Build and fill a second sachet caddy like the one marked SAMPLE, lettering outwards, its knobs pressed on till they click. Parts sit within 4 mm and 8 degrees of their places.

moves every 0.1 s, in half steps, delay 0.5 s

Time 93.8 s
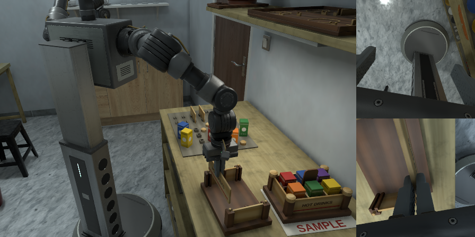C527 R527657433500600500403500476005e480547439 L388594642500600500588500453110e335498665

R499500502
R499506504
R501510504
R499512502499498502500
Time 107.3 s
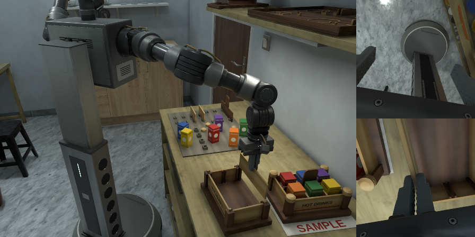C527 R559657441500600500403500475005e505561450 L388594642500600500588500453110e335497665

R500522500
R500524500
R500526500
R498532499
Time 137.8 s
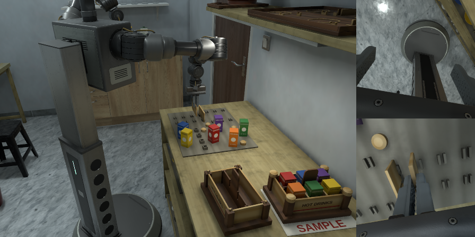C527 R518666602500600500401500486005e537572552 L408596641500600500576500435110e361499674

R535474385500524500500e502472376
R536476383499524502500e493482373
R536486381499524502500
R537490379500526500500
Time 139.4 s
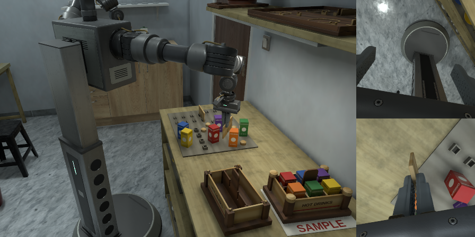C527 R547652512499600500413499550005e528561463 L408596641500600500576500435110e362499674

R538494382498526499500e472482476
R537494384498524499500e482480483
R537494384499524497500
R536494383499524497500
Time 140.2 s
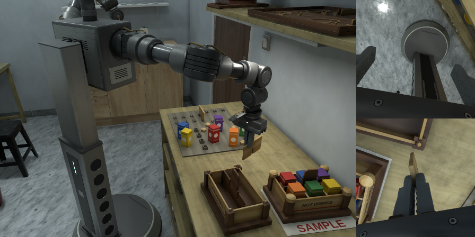C527 R562650466499600500435500576005e511558444 L408596641500600500576500435110e362499674

R432500414498524499500
R404500435501524498500e409492439
R387504459501524498500e389500435
R388508476500524500500
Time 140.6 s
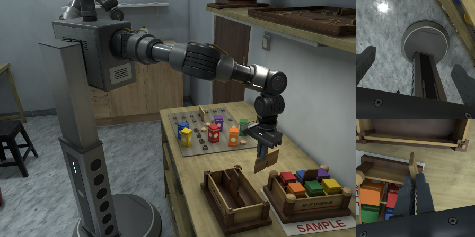C527 R568649443500600501449499586005e511557444 L408595641500600500576500435110e362499674

R409518488499518502500
R436526495501512503500
R466532499502508501500
R487528500
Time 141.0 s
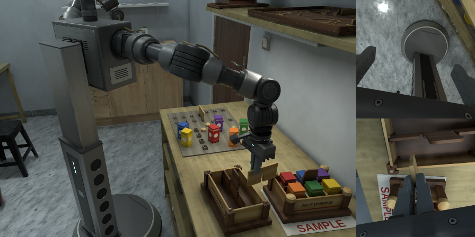C527 R554650427500600500464501593005e501555437 L408596641500600500576500435110e362499674

hold
R501504498
hold
hold
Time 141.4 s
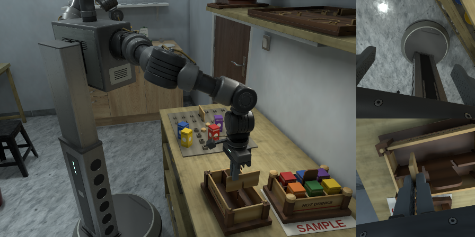C527 R538653424500600500474500597005e485556428 L408595641500600500576500435110e361499674

hold
R500504506
R498506512
R499508516
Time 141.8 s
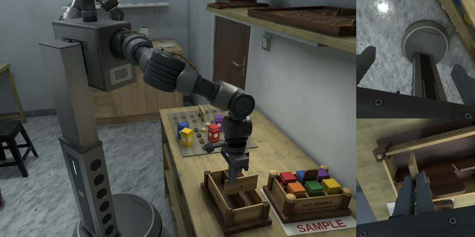C527 R537656424500600500476500597005e483558428 L408595641500600500576500435110e361499674

R497508514500498500500
R499510510
R499512504
R499514502
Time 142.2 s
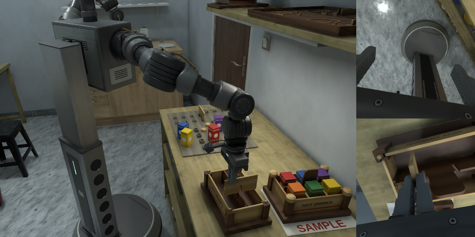C527 R537657425500600500476500597005e483558428 L408596641500600500576500435110e361499674

R500518500
R500522500
R500528500
R500532500
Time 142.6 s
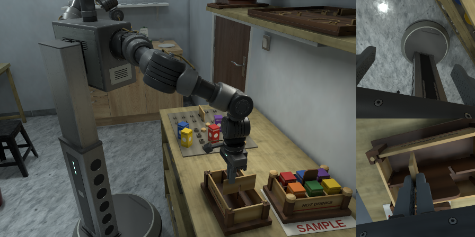C527 R537659427500600500475500597005e484559428 L408596641500600500576500435110e361499674

R500534500
R500532500
R500528500
R500528500
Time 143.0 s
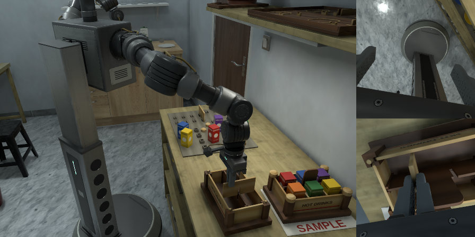C527 R537663427500600500475500597005e484561428 L408595641500600500576500435110e361499674

R500532500
R500530500
R500526500
R500516500
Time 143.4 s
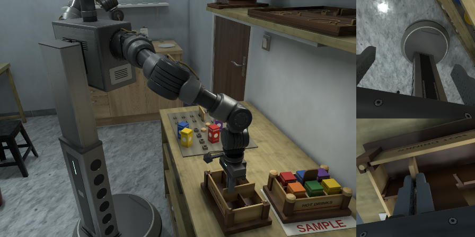C527 R537669427500600500475500597005e486564429 L408595641500600500576500435110e361499674

hold
hold
hold
hold
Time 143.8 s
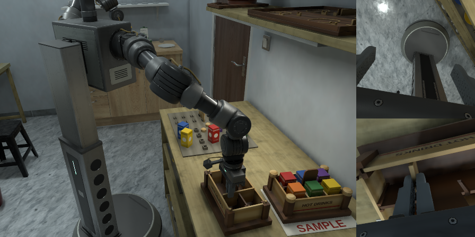C527 R537675427500600500475500597005e488567430 L408595641500600500576500435110e361499674

R500502500500500500510
R500502500500500500508
hold
R500500500
R500490500
R498478499
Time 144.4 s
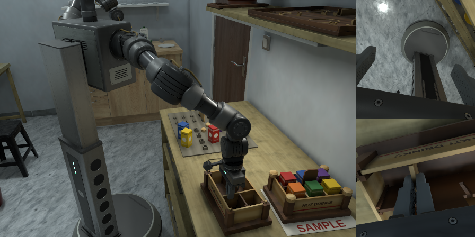C527 R537676427500600500475500597005e489569431 L408596641500600500576500435110e361499674

R497458501
R497438503e480470489
R495436515500498500507
R493454533500494500500
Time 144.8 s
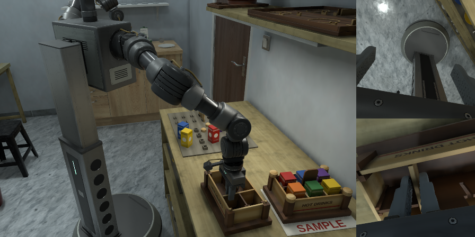C527 R537677427500600500475500597013e489569431 L408596641500600500576500435110e361499674

R488476561500486500500
R481492587500480500500
R476502608502476501500
R473504617502474501500e513508505
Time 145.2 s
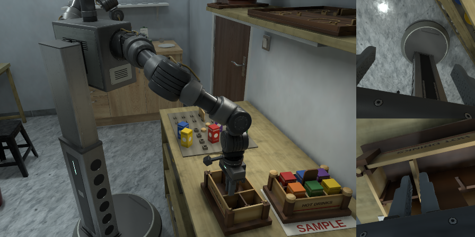C527 R537669427500600500475500597013e486565429 L408595641500600500576500435110e362499674

R472504619500474500500e524514510
R472504619500474500500
R474504620502474501500
R474504620502474501500
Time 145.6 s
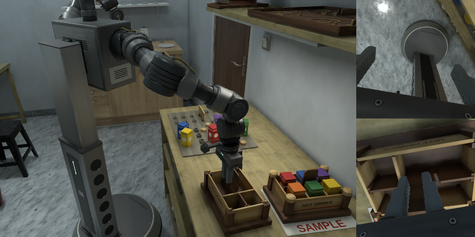C527 R534663437500600499467501594020e484561428 L408596641500600500576500435110e362499674

R474504620502474501500e571510539
R472504619499474502500e585510548
R472502619500472500500e596502560
R473502617500472500500e608492579
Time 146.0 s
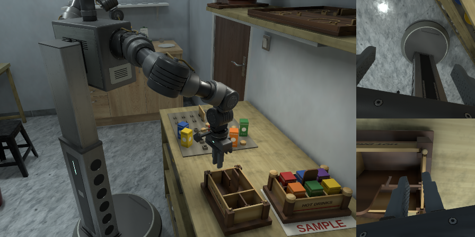C527 R529664460501600499451501587020e487563430 L408595641500600500576500435110e362499674

R473504617502474501500e614488598
R472504619501474503500
R471506621501474503500
R473504622500474500500
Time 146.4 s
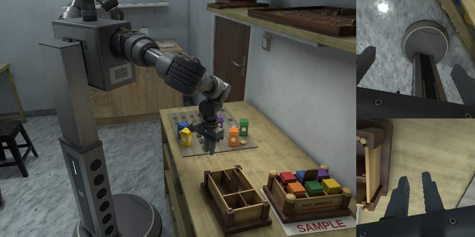C527 R523665483500600500437501578020e501564437 L408596641500600500576500435110e362499674

R472504619500474500500
R472502619500472500500
R472502619500472500500e556516663
R471502621500474500500e546512663
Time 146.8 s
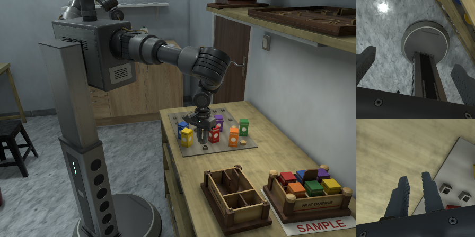C527 R518666506500600500424500565020e522563455 L408596641500600500576500435110e362499674

R473504622500474500500e530510660
R472504619500474500500e516510651
R474504620502474501500e502504644
R474504620502472501500e491504637
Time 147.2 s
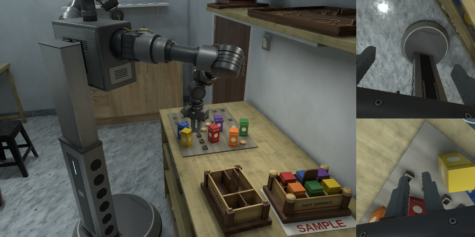C527 R512667529500600500414500550020e539567483 L408595641500600500576500435110e362499674

R483502619500474500500
R491502619500474500500
R510504620500474500500
R530504616502474501500
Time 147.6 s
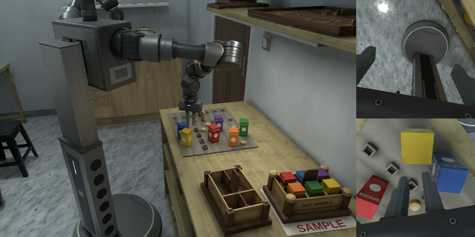C527 R507667553500600500406500534020e545569515 L408595641500600500576500435110e362499674

R552504607502474501500e483488557
R571502596502474501500
R584502582500474500500
R591504569501474498500
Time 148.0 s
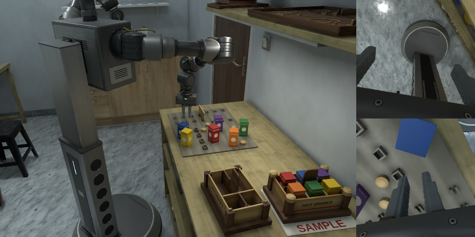C527 R503668576500600500401500517020e542570540 L408595641500600500576500435110e362499674

R584510556501478498500
R566520542501484498500
R540526524501490498500
R520528509
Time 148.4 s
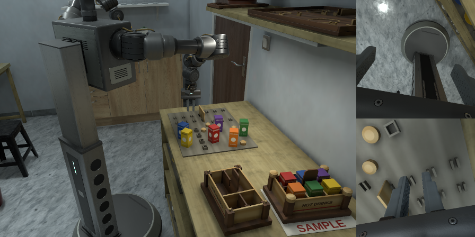C527 R511669597499600500400499499020e538568552 L408596641500600500576500435110e362499674

R506522502
hold
hold
hold
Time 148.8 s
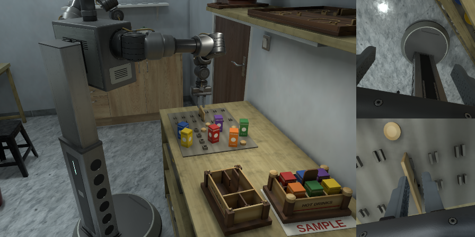C527 R527671609500600499401499484020e535569559 L408596641500600500576500435110e362499674

R500512500500498500500
R500526500
R498530499e493514508
R500522500
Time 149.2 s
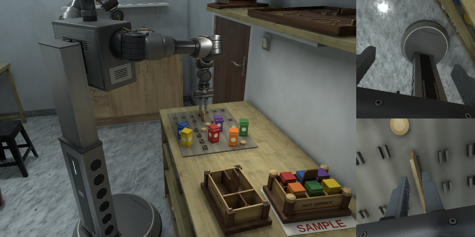C527 R529675611500600500402500482020e534572560 L408596641500600500576500435110e362499674

R500510500
hold
hold
R500500500502500501480
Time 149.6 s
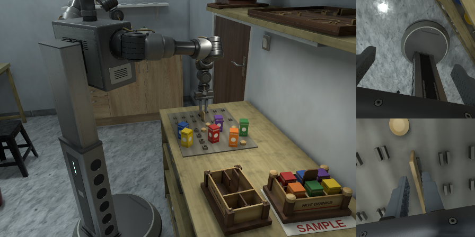C527 R529678611500600500402500481020e533573561 L408596641500600500576500435110e362499674

hold
hold
hold
R498496499
R498486499
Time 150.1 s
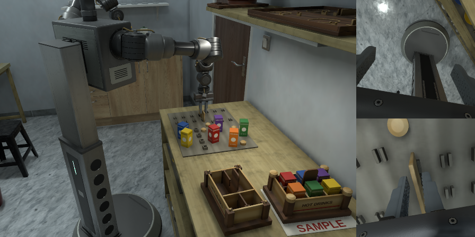C527 R529680610500600500402500481020e533574561 L408596641500600500576500435110e362499674

R500470500
R500448500
R500434494
R501436473498506499500
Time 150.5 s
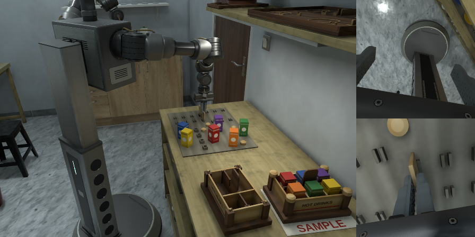C527 R529680611500600500402500481005e533575561 L408596641500600500576500435110e362499674

R499450447497514501500
R501462418499522502500e533470422
R501468397500528500500
R500470382500530500500
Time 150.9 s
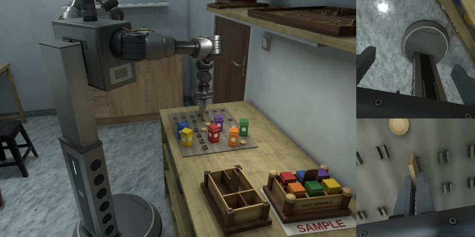C527 R529675611500600501402500481005e534571560 L408596641500600500576500435110e362499674

R501468380499530502500
R501468380499530502500
R500470382499532502500
R499472379500532500500e501482378 Le502500501
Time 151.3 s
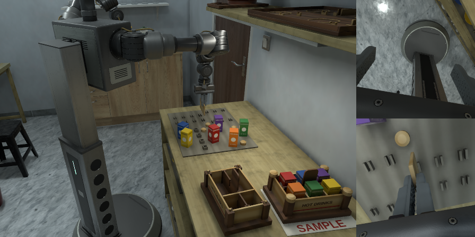C527 R529664602500600500401500489005e539564550 L408596641500600500576500435110e362499674

R499478379498532499500
R500486377498532499500
R500492375499532502500
R500496375499532502500
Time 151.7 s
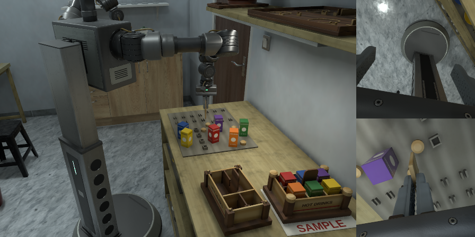C527 R530659579500600500400500510005e545560528 L408595641500600500576500435110e361499674

R500496375500532500500
R500498377498532499500
R500498375498532499500
R500496375500532500500
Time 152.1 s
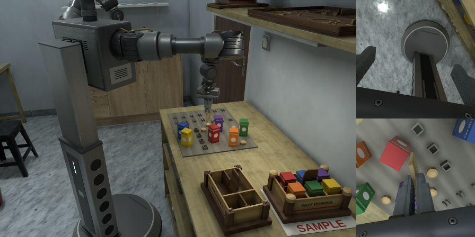C527 R530654556501600500405500531005e544558503 L408596641500600500576500435110e362499674

R500496375500532500500
R500498377500532500500
R500498377500534500500e406498404
R500498377500534500500e408478416
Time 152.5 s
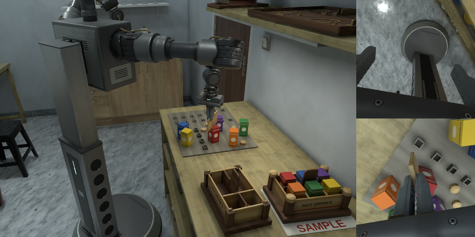C527 R531653531500600500414500551005e536560476 L408596641500600500576500435110e362499674

R500496375498532499500e414460430 Le500500500
R500496375498532499500e414462441
R501494378498532499500e416474448
R501496378500532500500
